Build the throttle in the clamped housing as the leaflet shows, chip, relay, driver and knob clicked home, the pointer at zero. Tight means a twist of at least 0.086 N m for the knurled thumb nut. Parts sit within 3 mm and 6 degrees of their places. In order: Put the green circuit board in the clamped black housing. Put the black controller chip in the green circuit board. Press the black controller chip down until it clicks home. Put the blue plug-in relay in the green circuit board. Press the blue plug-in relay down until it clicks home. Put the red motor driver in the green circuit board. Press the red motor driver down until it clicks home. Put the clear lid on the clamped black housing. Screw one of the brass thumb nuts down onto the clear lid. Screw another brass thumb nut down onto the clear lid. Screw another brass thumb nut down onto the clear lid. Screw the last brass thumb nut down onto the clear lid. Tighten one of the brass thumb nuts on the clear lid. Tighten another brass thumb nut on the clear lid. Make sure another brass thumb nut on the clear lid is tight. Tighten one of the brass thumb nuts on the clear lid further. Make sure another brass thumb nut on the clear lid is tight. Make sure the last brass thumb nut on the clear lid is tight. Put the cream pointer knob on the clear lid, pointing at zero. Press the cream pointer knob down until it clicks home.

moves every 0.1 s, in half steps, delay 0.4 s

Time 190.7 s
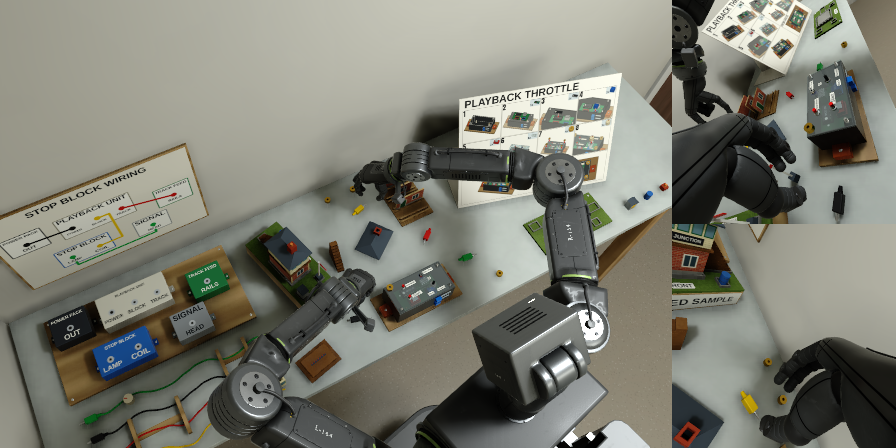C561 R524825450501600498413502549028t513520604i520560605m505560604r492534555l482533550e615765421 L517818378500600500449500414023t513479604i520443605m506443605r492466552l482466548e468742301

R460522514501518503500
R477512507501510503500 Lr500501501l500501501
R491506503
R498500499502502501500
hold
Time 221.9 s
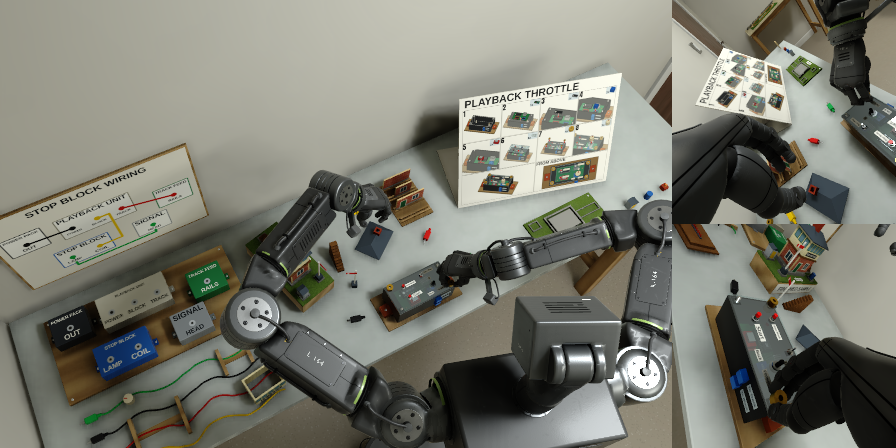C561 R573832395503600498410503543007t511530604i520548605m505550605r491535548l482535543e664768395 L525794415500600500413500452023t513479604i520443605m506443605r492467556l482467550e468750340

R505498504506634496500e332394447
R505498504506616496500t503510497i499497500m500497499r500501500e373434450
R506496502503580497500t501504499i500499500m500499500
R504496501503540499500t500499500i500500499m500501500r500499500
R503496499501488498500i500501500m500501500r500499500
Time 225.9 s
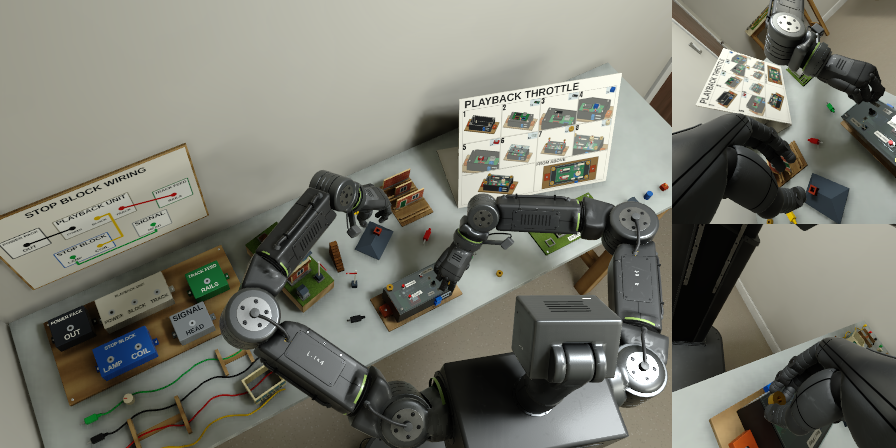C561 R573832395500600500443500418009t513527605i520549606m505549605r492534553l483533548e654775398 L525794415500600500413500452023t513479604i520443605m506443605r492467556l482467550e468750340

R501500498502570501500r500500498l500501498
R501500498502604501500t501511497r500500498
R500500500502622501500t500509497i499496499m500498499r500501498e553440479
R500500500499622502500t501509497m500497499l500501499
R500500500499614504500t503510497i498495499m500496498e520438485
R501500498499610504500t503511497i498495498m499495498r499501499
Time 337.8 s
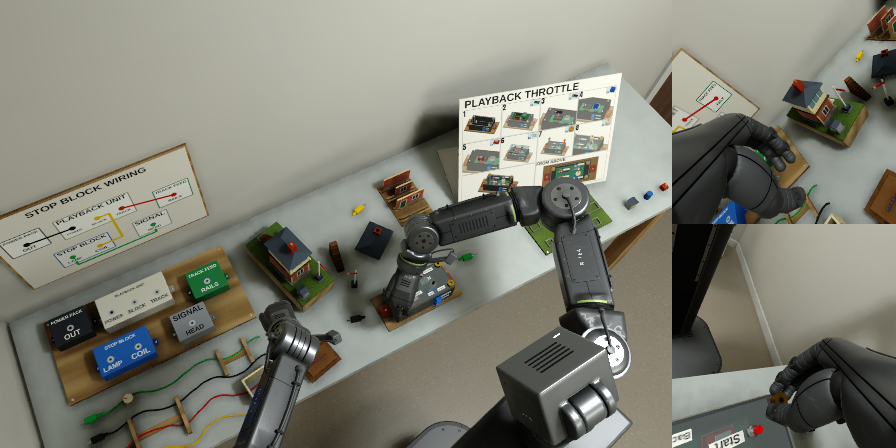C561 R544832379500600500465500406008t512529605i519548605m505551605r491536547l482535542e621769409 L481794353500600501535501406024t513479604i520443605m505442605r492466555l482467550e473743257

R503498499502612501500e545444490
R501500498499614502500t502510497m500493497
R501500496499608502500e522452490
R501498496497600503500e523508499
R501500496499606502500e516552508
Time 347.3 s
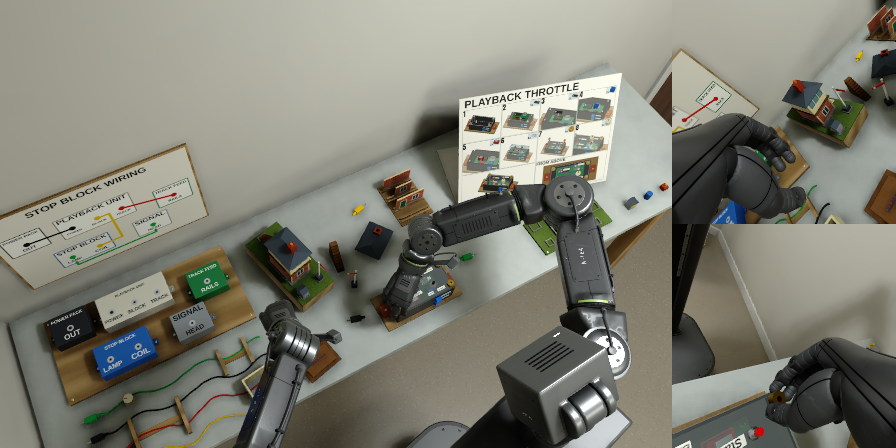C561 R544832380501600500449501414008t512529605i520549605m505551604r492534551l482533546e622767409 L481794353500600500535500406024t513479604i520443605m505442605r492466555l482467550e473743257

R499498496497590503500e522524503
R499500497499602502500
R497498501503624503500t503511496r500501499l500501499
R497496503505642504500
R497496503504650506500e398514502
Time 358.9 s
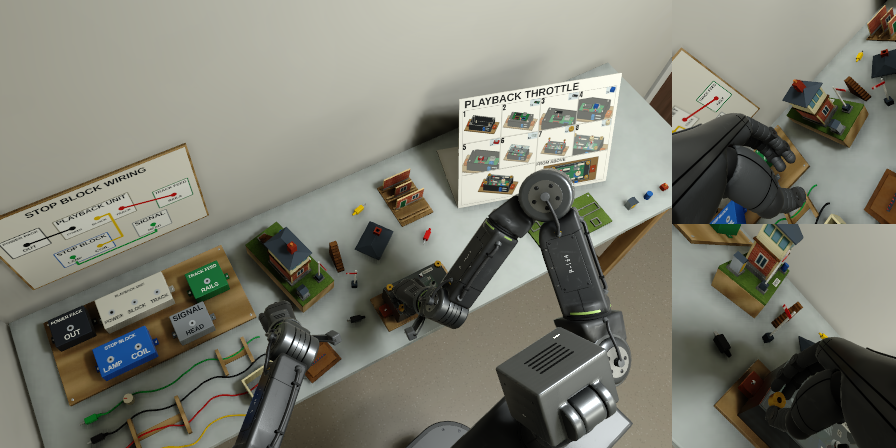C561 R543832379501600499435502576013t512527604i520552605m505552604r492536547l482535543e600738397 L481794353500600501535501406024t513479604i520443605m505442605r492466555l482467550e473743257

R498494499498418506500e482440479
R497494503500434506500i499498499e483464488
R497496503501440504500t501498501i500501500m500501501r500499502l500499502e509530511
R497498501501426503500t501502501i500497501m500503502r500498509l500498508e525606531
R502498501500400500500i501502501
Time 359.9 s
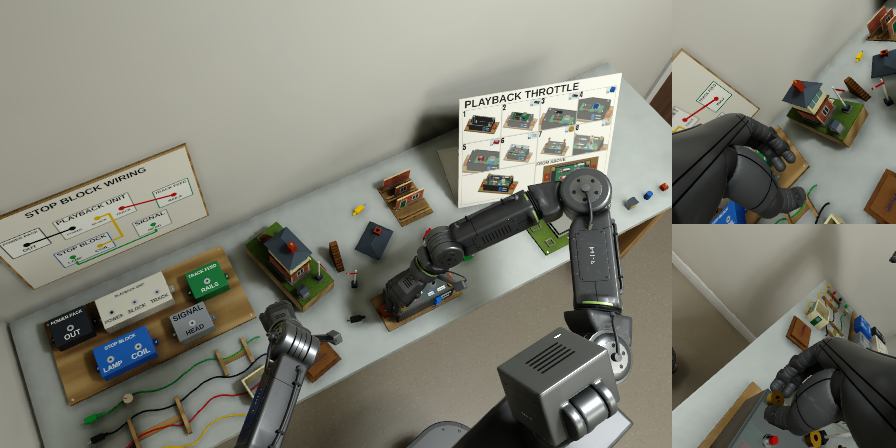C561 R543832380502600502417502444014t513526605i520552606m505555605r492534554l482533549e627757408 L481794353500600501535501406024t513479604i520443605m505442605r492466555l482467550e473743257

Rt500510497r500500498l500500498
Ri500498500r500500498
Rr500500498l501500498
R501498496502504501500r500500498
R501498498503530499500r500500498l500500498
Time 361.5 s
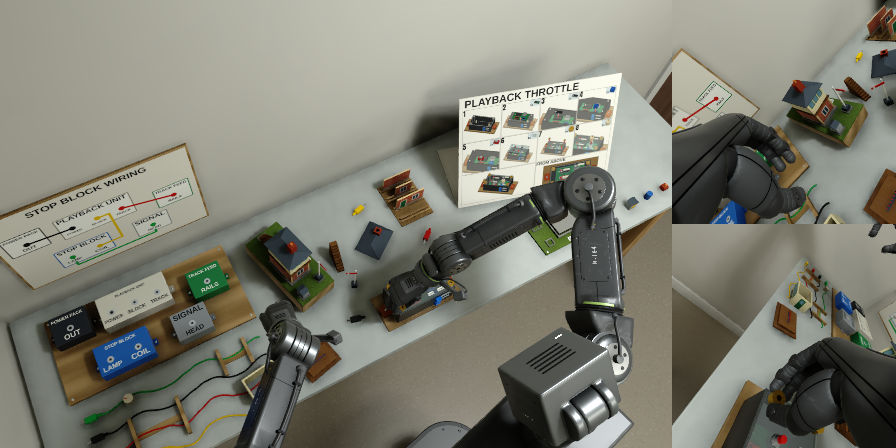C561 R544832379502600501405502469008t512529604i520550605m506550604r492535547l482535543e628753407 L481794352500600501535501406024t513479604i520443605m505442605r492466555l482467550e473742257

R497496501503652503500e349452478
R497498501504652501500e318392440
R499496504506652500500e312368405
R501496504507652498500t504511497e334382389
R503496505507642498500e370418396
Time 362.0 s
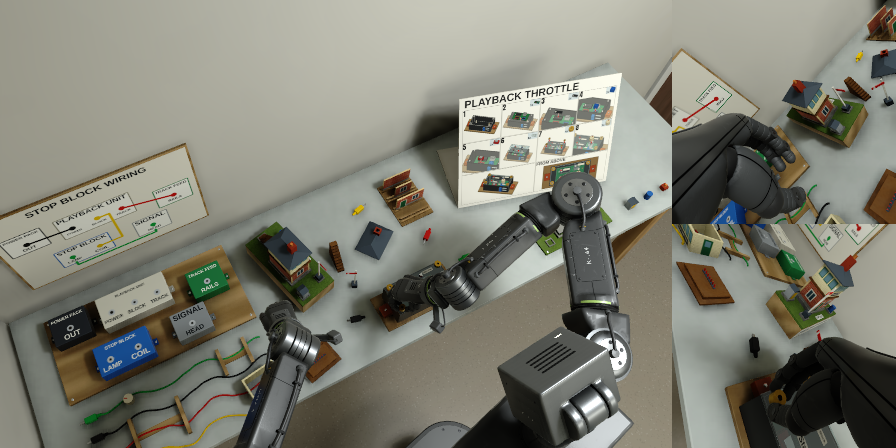C561 R544832379502600498410503544008t512530604i521550605m506551604r491536547l482535543e622763409 L481794353500600501535501406024t513479604i520443605m505442605r492466555l482467550e473742257

R503496503505624497500t503509497i499499500e402442407
R504496501503586499500t501504499i500499500m500499500e435458428
R502496501503546499500t499500500i500500499m500501500
R503494499503494499500t499499500i500501500m500502500e488476473
R503496499501446498500t500499500i500502500m500502500e510474489
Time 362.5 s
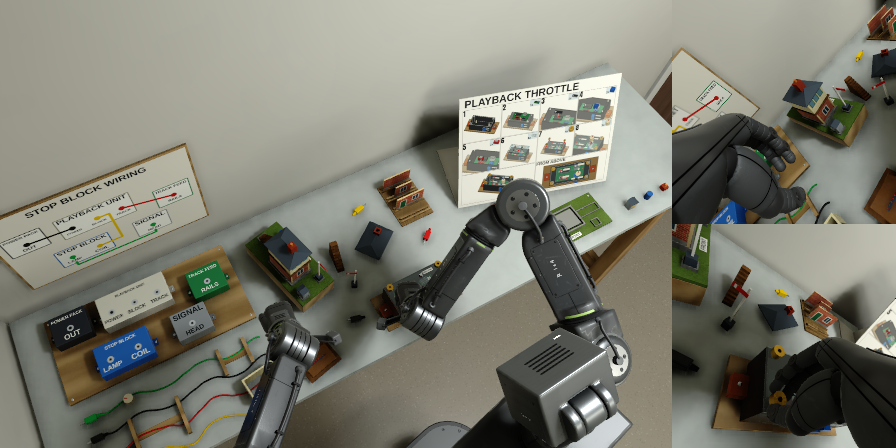C561 R543832379500600498507502600008t512529604i520549605m505550604r491536547l482535543e588741393 L481794352500600501535501406024t513479604i520443605m505442605r492466555l482467550e473742257

R503496499500404500500m500502500e537476510
R505498497500374500500m500501500e570498548
R505498497500358500500t501500499i500501500m500499500e602518575
R506500496500352500500m500499500e637552602
R505500497500350500500t500501499e672590611
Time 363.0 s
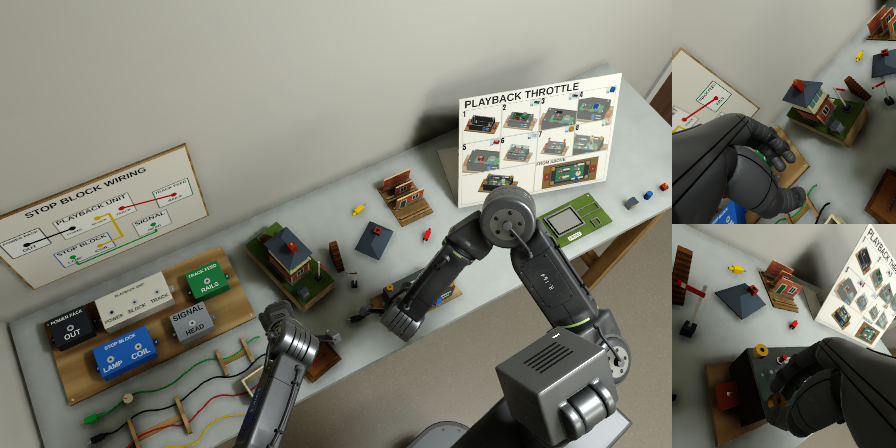C561 R543832380500600500537500593012t511526604i520550605m505552604r491536547l482535543e581734383 L481794353500600500535500406024t513479604i520443605m505442605r492466555l482467550e473742257

R504498499499350502500e691614598
R506498502501348503500t499500500e683612571
R508498502501350503500e633562531
R503498503501372504500
R499496502498400506500
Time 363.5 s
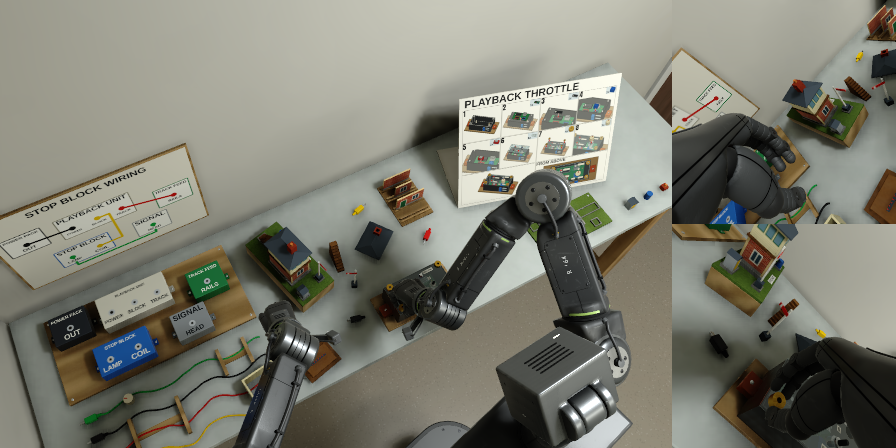C561 R543832379501600499438502579014t512526604i520552605m505552604r491536547l482535543e602739398 L481794353500600501535501406024t513479604i520443605m505442605r492466555l482467550e473743257

R497496501498424506500m500498499e476440477
R497496503499438504500e485478493
R497496503501440504500t502499501i500500501m500501501r500498507l500498506e511548516
R497498501499422502500t502502501i500497501m500502501r500498508l500498507e529614535
R502498501497394501500t501503501i500496500
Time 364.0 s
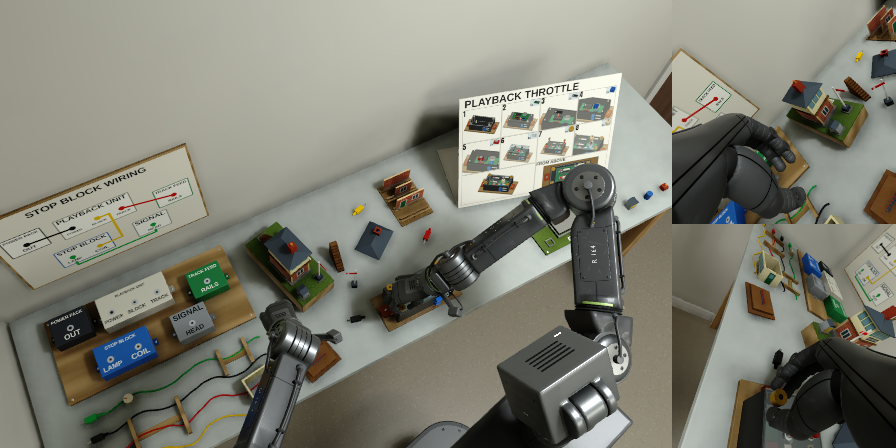C561 R544832379502600500400502491015t511526603i520553605m505554605r491536547l482535543e626749405 L481794353500600500535500406024t513479604i520443605m505442605r492466555l482467550e473743257

R504498499497380501500t500499500i500494500
R502498494495382503500t500502499i499498499m500499500
R501500492497410503500t501506498i498495498m500497499r500500499l501500500e448540504
R500500494497448501500t501511497i498493497m500495498r500500497l501500498
Rt501512497
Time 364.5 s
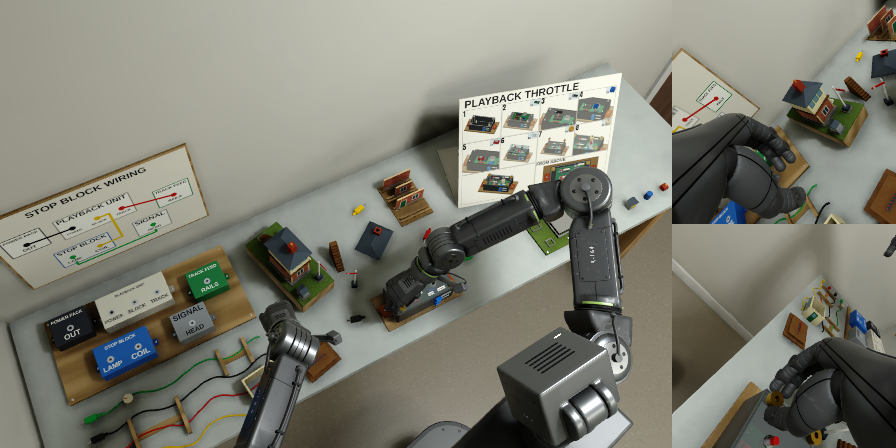C561 R543832380502600501419502441014t513526605i521551606m505554605r491534555l482533549e627758408 L481794353500600501535501406024t513479604i520443605m505442605r492466555l482467550e473742257

R501500496500492500500m500497499l501500498
Rr500500498l501500498
Rr500500498
Rr500500498l500500498
R501498496502508501500t501511496r500500498l500500498
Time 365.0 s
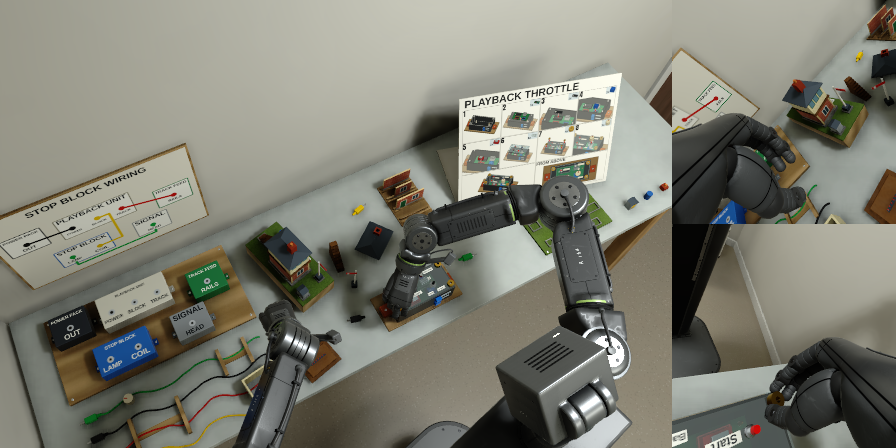C561 R543832379500600500464500407009t513528604i520549605m505550603r491534553l482533548e619767409 L481794353500600500535500406024t513479604i520443605m505442605r492466555l482467550e473743257

R501500498502538501500r500500498
R501500498502570501500r500501498l500501498e540478499
R499500497502598501500
R498498499502612501500r500501499e538428487
R498498499499612502500r500501499l500501499
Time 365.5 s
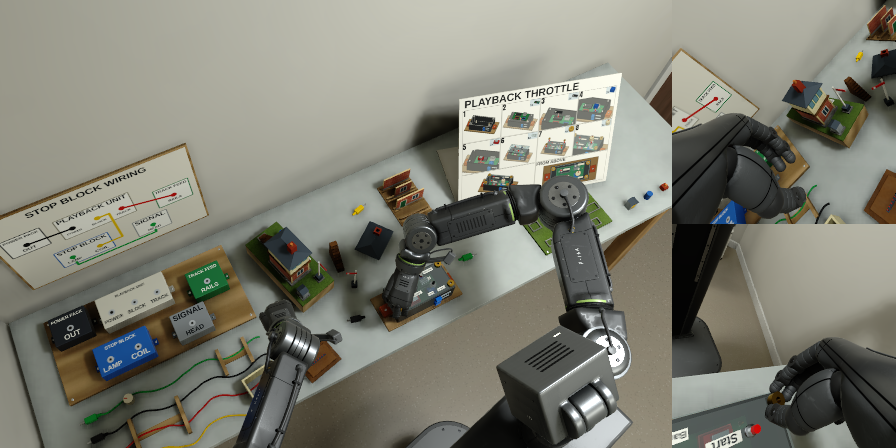C561 R543832379500600500463500407009t513528604i520549605m505550603r492533550l482533545e619767409 L481794353500600500535500406024t513479604i520443605m505442605r492466555l482467550e473743257

R499498497497600503500e506428483
R499498496497588503500e514488496
R499500496497588501500e524546510
R500500500501606503500
R499498502503630503500i499497499r500501499
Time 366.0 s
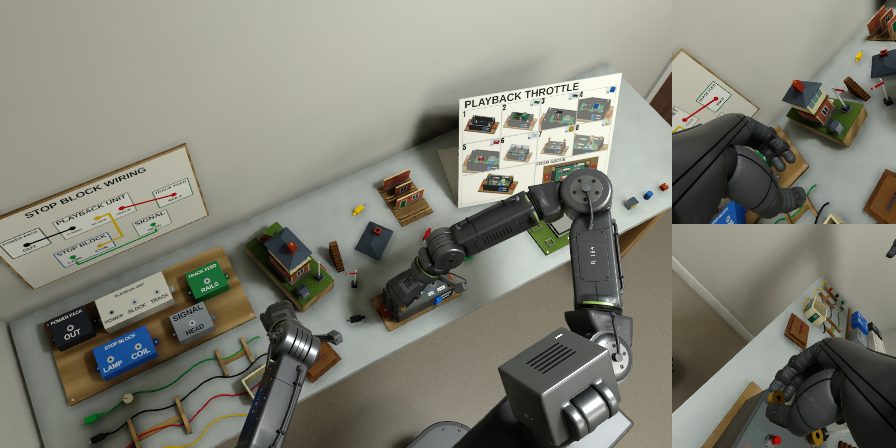C561 R543832380501600502415502447008t513529604i520549605m505550603r492535548l482534543e627757407 L481794352500600501535501406024t513479604i520443605m505442605r492466555l482467550e473743257

R497496503503646503500e426540507
R495496503503652505500t503509498i499494499m499496499e379494496
R497498503503652503500e339436470
R499498504504652501500e316386433
R503498505506654500500e317370402
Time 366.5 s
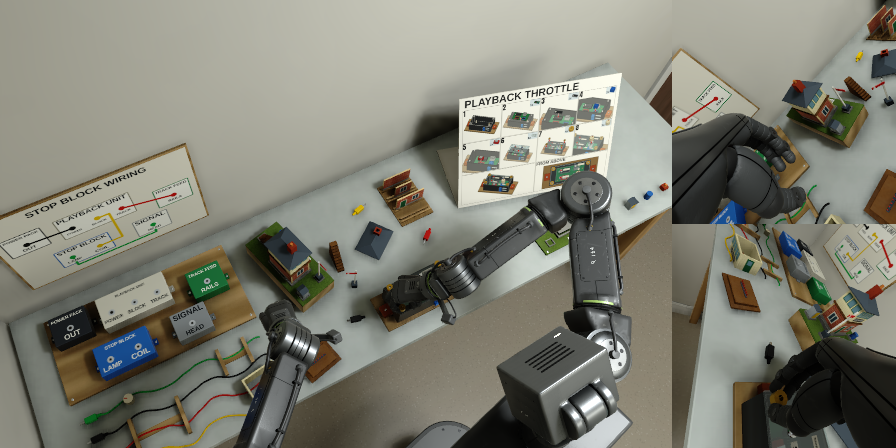C561 R544833379502600499404503527008t511530603i520550605m505551604r492536547l482535543e629761408 L481794353500600501535501406024t513479604i520443605m505442605r492466555l482467550e473743257

R506496508507652498500t504510497i498497499m501495498e343390389
R512496508507640498500i498500499m501495498e381422400
R513494504505618497500t501505498i500502500m500496498e413444413
R510494501503578499500t497502499i501501500m499499499e442462433
R508494496501536498500t495500500m499502501e469472454
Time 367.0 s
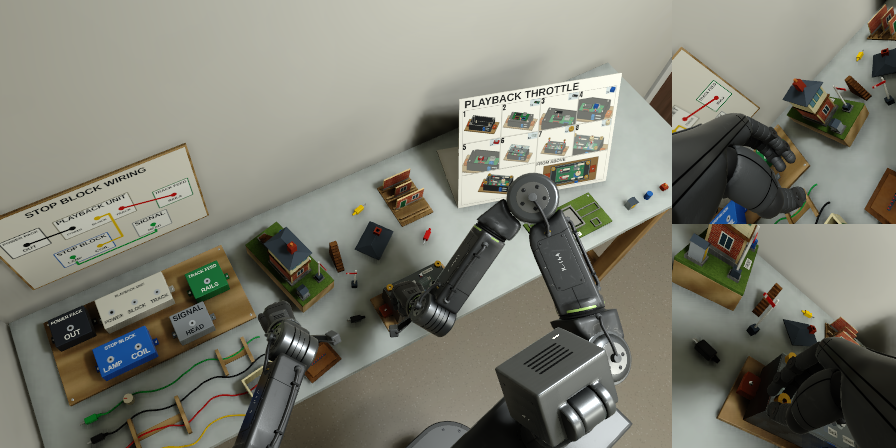C561 R542833379500600497480503598005t512531604i521545605m504552604r492536547l482535542e598749401 L480794352500600501535500406024t513479604i520443605m505442605r492466555l482467550e473742257

R506494496500482500500t495500500i501500500m499504501
R506496496500436500500t496500500i500501500m500504501
R505498497500396500500t497499499i500502500m500504500e542482520
R504498499501370498500t498499499m500504500e574500551
R503500497501354498500m500502500e606524581
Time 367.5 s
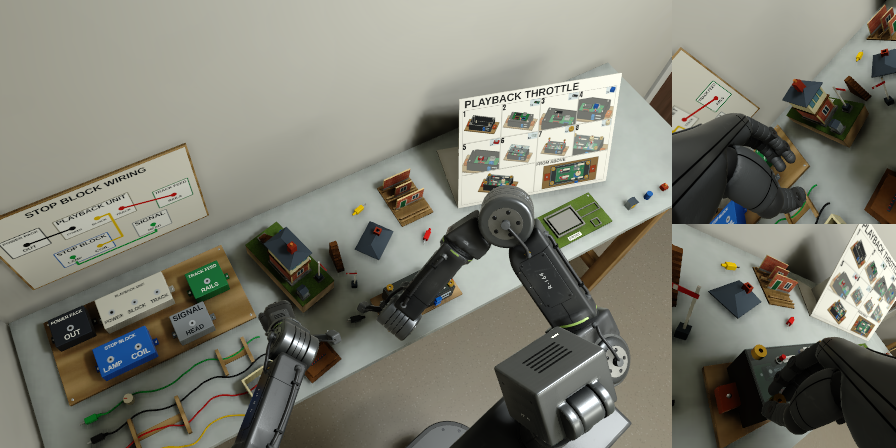C561 R543832380500600500542500591008t517528604i521546605m504551604r492536547l482535542e580736384 L480794353500600500535500406024t513479604i520443605m505442605r492466555l482467550e473742257

R504500495500348500500t498501499m500499500e646564607
R504498495499346502500m500497500e678596611
R504498499501346503500m500496500e690616594
R506498502501348503500e675606564
R507498504501352503500t501499501i500504501m500500501r500499503l500499503
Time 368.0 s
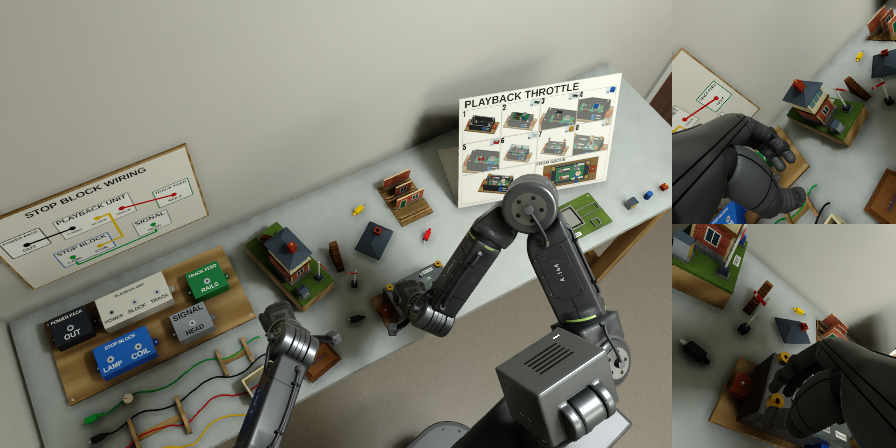C561 R543832379501600499464501593014t513526604i521549605m504556604r492536547l482535542e591734390 L481794352500600501535501406024t513479604i520443605m505442605r492466555l482467550e473742257

R503496503500376506500i500505500
R499494502499404508500m501500500r500499502l500499502e502446480
R497494503500426506500e479450481
R494496504503438505500e492494498
R495496503501438504500t500502500i499498500m501500500r500499506l501499505e518564521
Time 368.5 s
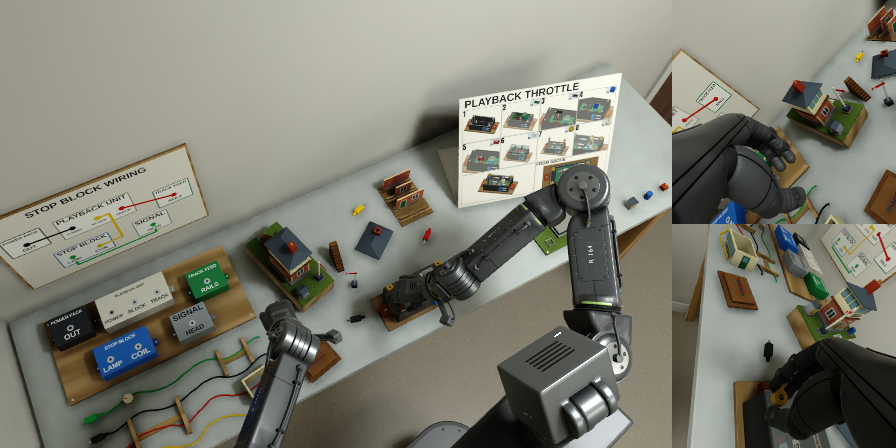C561 R544832379504600499402504521014t512526603i521551605m504554605r492536547l482535543e624751406 L481794353500600501535501406024t513479604i520443605m505442605r492466555l482467550e473742257

R500500500499416502500t500504500i499496500e526624536
R504500499498390499500t500502500
R505500497497380501500t500501500i499500500
R501502492495384503500t500504499i499499500m499498500
R499500491495416503500t501509497i499496498m499496498r500500498l500500498e453536503
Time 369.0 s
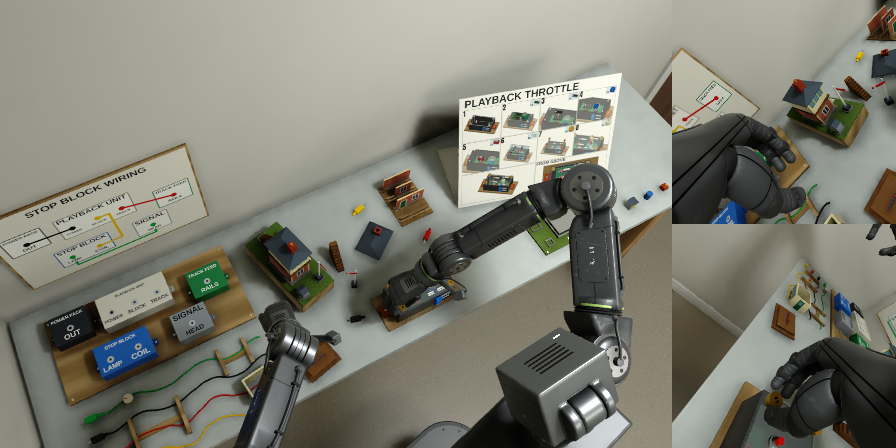C561 R543832380501600501409501458015t513526604i521553605m505554605r492534553l482533548e625747405 L481794352500600501535501406024t513479604i520443605m505442605r492466555l482467550e473743257

R500500494t501511496i499495498m499495498
R501500496499482502500r500500497l501500498
Rm500498500l501501498
Rr500500498
Rr500500498l500500498
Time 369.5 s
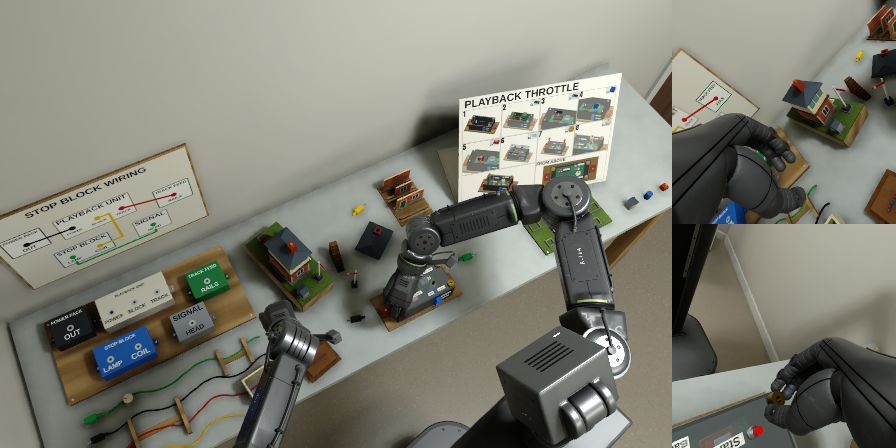C561 R543832379500600499461500408010t514528604i519551604m505551604r492534554l482533549e621767409 L481794353500600500535500406024t513479604i520443605m505442605r492466555l482467550e473742257

R499500496503508499500t501519493i499493498m500494498r500500498l500500498
R499500496503530499500t503533482i498485494m500487493r500500498
R499500496502554501500t506542471i497480490m499483489r500501498l500501498
R499500496502578501500e543470497
R499498496502588501500m498483490r499501498
R499498496500586500500t506538475i496483492m498485491l500501499
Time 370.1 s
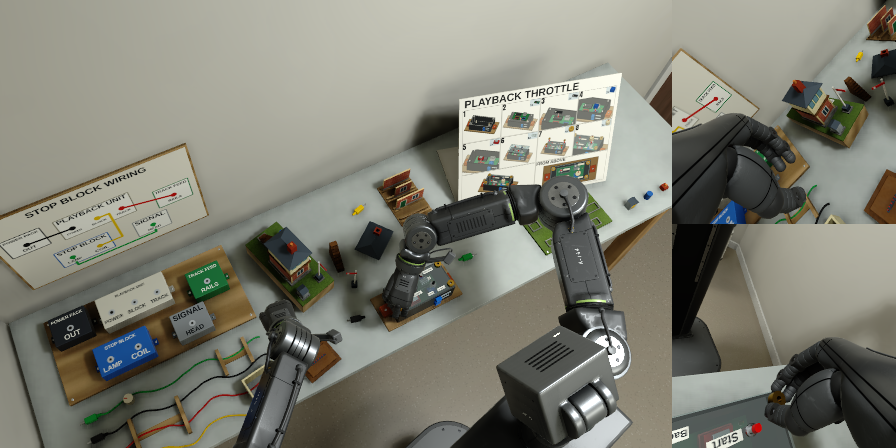C561 R543832379500600499465499407008t514529604i519550604m505549604r492534551l482533546e619768409 L481794353500600500535500406024t513479604i520443605m505442605r492466555l482467550e473743257

R497498495499570502500t506535479i496485494m499487493r500501499e525466494
R497498495499544504500t505531483i498486494m499489494r500501499l500501499
Rt503524489i499490496m499493497r500501498l500501499
Rt502517494i497496499m500496499
Rt502515495m501497499r500501499
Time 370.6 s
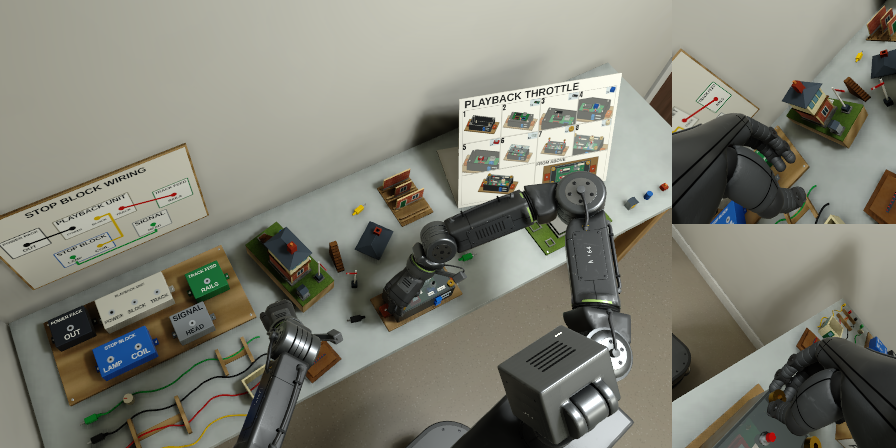C561 R544833380501600501428501431005t513531603i521548604m505548603r492535548l482534544e627761408 L481794353500600500535500406024t513479604i520443605m505442605r492466555l482467550e473742257

Rt503516494r500501500
R499500497500502500500l500499500
R499500497500526500500t504520492i499494497e499486497
R499500497501558498500t504523490i498491496m500493496e509492499
R499500497502568501500t505527487i498489495m500491495e512510502
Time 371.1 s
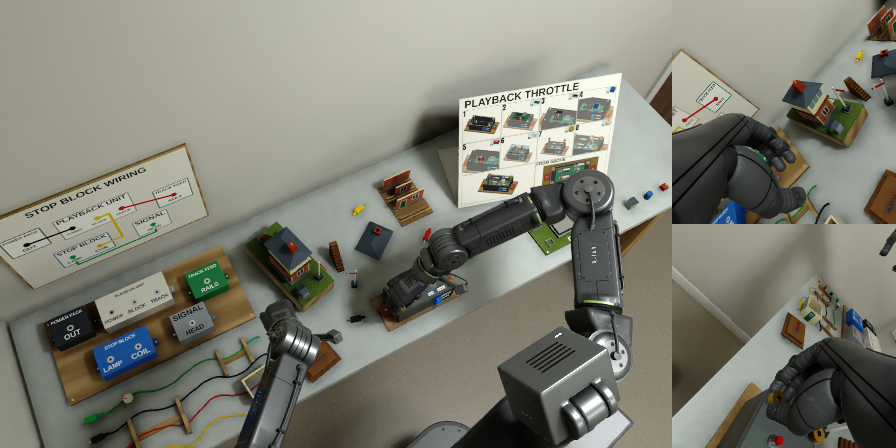C561 R543832379500600500413500451007t512529604i520549605m505548604r492536546l482536542e629759408 L481794353500600500535501406024t513479604i520443605m505442605r492466555l482467550e473743257

R497498497501550503500t506531484i497486494m499489494
R496498499501526504500t507533482m499488493
Rt507531484i498488495m499489494
Rt507530485m500490495
Rt507529485
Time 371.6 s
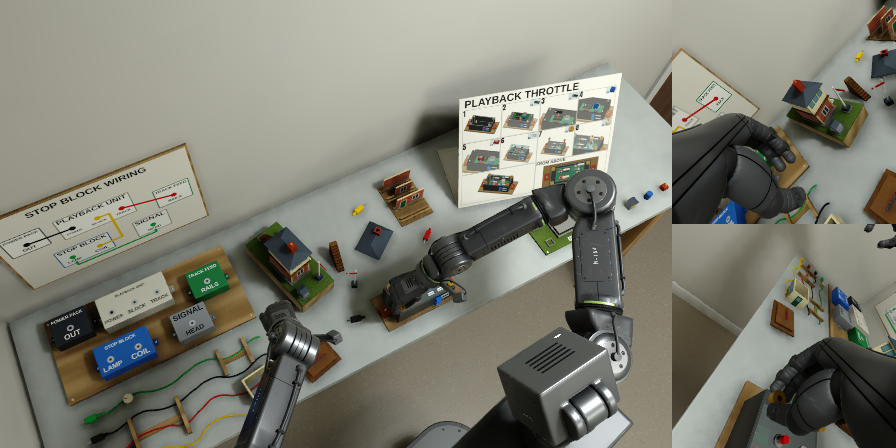C561 R544833379502600500404502472006t512530604i520549604m505548603r492537546l481535542e630759408 L481794353500600501535501406024t513479604i520443605m505442605r492466555l482467550e473743257

R497498497499504502500t506526487i497490496m501492496
R499500497500534500500t506525489m500493497
R499500497500568500500t506524490i498491497
R498498499501568503500t506523490
R498498499501544504500t506520492i498493497m500494497
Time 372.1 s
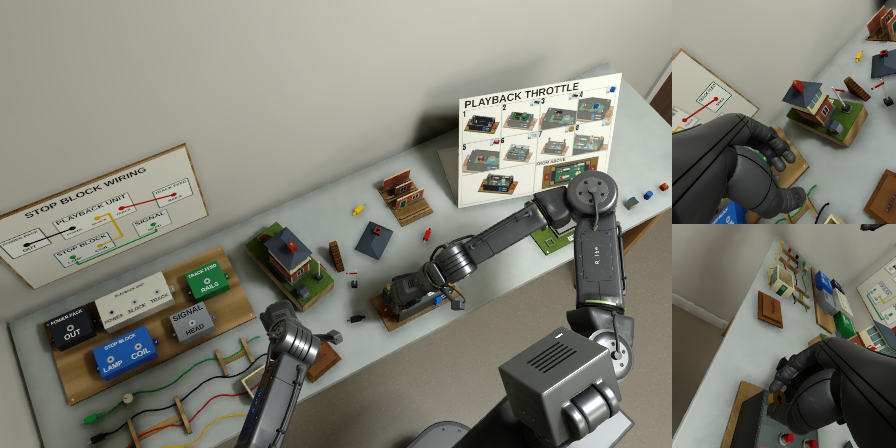C561 R544832380501600500401501483006t512530604i521548604m504548603r492537546l481535542e631760408 L481794353500600501535501406024t513479604i520443605m505442605r492466555l482467550e473742257

Rt507519492
Rt507516494i498496498m500496498
Rt508519493i499493498m500495498
Rt508525489i498489496m500493497
R497500497499518502500t507528486i498486495m500492496
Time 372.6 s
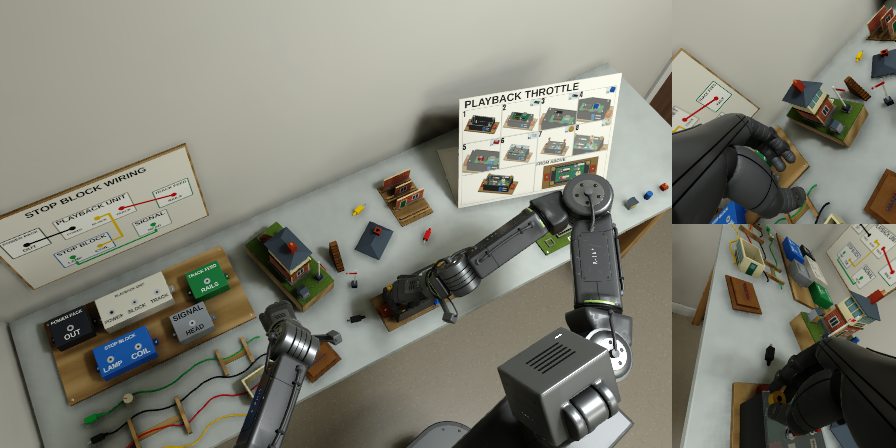C561 R544832379501600500401501515006t511529604i520548604m504549604r492537546l481535542e630764409 L481794353500600501535501406024t513479604i520443605m505442605r492466555l482467550e473742257

R497500497500554500500t507525488i498488495m500495497
R497498495501570503500t507524489m500497498e453512503
R497498495501556503500t508522491i497489496m500498499
Rt509519492i497491496m500499499
R497498497i497491497m500499500
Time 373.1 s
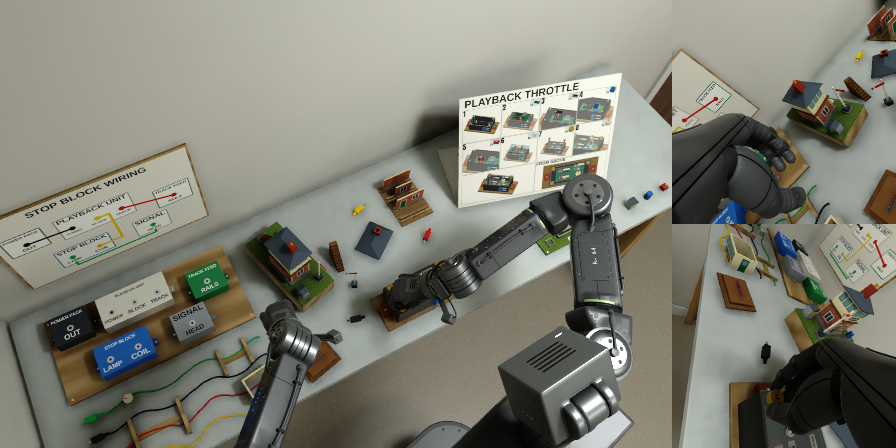C561 R544832380501600500402501520005t512530604i520550605m505545602r492537546l481535542e630765409 L481794353500600500535501406024t513479604i520443605m505442605r492466555l482467550e473742257

Rt511518493i498492497
Rt511519492i498491496
R497498497499504502500t512518493i498491497
R497498497499534502500e461496496
R497498497500568500500t512519492i498491496m500498499e426476495
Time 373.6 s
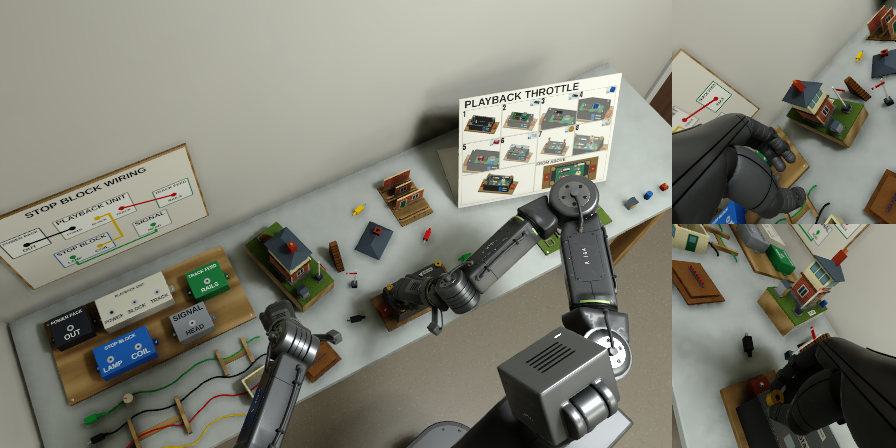C561 R544832380500600500414500550005t510530604i520549605m505546602r492537546l481535542e624767409 L481794353500600500535501406024t513479604i520443605m505442605r492466555l482467550e473742257

R497498497502566501500e421470491
R497498497502542501500t512517494i498492497m500499500
R497498497501518503500t514521491i497490496m500497499
Rt514524489i497489496m500496498
R496498499501502503500t514523489
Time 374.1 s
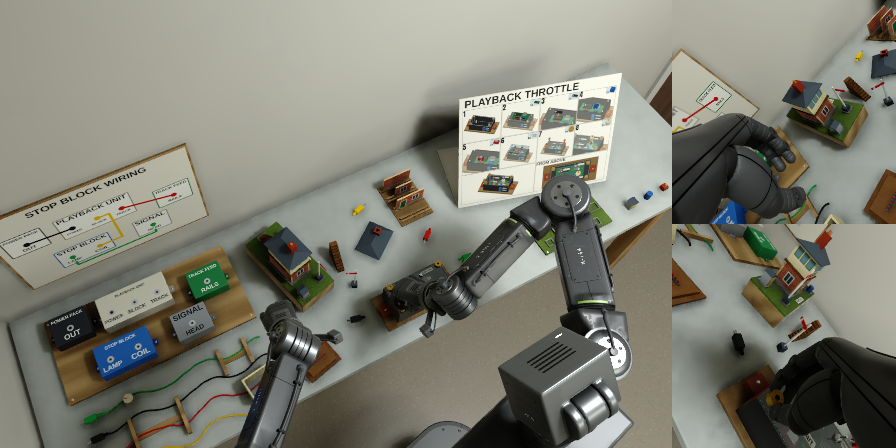C561 R544832380501600499427501568005t510530604i520550605m505546603r492537546l481535542e620766409 L481794353500600500535501406024t513479604i520443605m505442605r492466555l482467550e473743257

Rm500497499
Rt513523490
R497498497499518502500e471476491
R495500496499554502500t513522491i499489496m500498499e418420467
R497498497500572500500t512520491i499490496m500499499e395398449
R496498499502556501500t512519492i499491497m500499499
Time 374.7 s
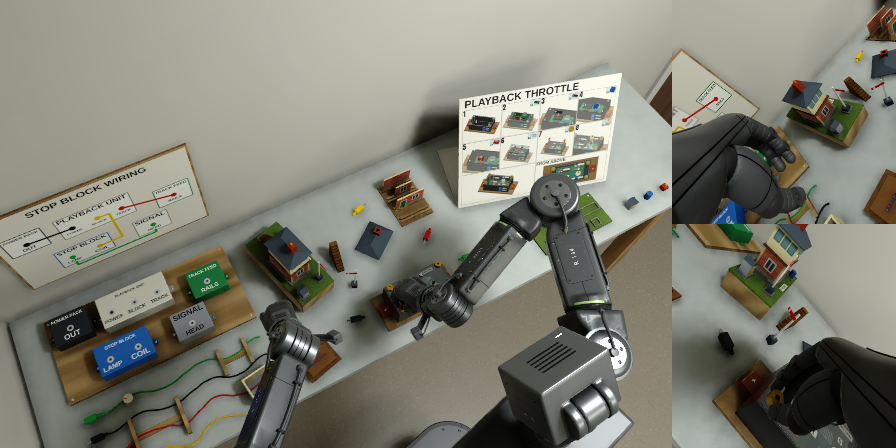C561 R544832380500600500436500577006t511530604i519550605m505546603r492537546l481535542e613763408 L481794353500600501535501406024t513479604i520443605m505442605r492466555l482467550e473742257

Rt505519492m500497498e458458474
Rt493514494i499494498m500494497
Rt493513493i498492496m500492496
Rt493511495i499493497m500494497
R503498499t493511495i499492497m500493497
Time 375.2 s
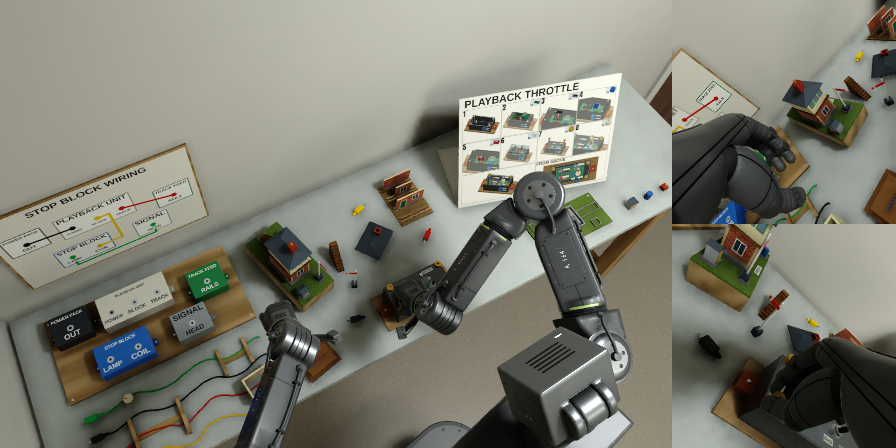C561 R543833379500600499462501592001t522535602i519547604m505549604r492537546l481535542e600751403 L481794353500600501535500406024t513479604i520443605m505442605r492466555l482467550e473743257

hold
Rt494511494i498490496m500492496
Ri498489496
hold
hold
